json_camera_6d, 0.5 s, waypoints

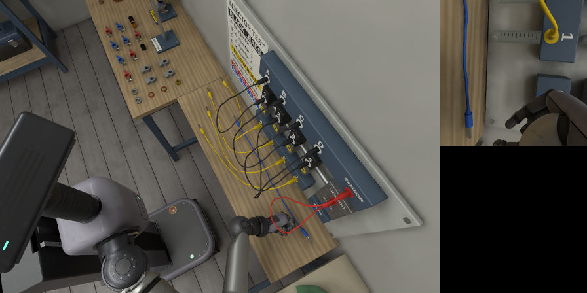R 231 283 863, 61 63 47, 70 -71 5, 9, tips 13 24 104, 13 55 105, 6 36 62, -8 34 55. Base. Camera 1819, -8 -38 -92
{"arm": {"position": [0.231, 0.283, 0.863], "rotation": [-0.365, -0.302, 0.881, 0.700, -0.712, 0.046], "gripper": 0.009, "thumb": [0.013, 0.024, 0.104], "index": [0.013, 0.055, 0.105], "middle": [0.006, 0.036, 0.062], "ring": [-0.008, 0.034, 0.055]}, "base": [0.000, 0.000, 0.000]}

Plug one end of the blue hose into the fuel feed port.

{"arm": {"position": [0.299, 0.287, 0.872], "rotation": [-0.274, -0.354, 0.894, 0.893, -0.438, 0.101], "gripper": 0.010, "thumb": [0.013, 0.024, 0.104], "index": [0.013, 0.055, 0.105], "middle": [0.006, 0.036, 0.061], "ring": [-0.008, 0.034, 0.055]}, "base": [0.000, 0.000, 0.000]}
